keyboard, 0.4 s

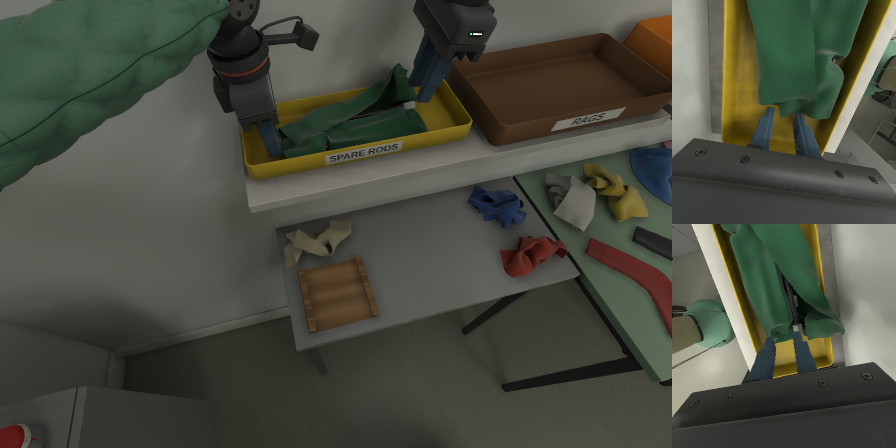R 118 291 417, -18 98 2, -22 -6 97, 25. L -108 347 368, 8 100 2, 23 1 -97, 27. Base. Camera 748, -2 85 52, 100 3 0

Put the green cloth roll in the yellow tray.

L> d1 f6
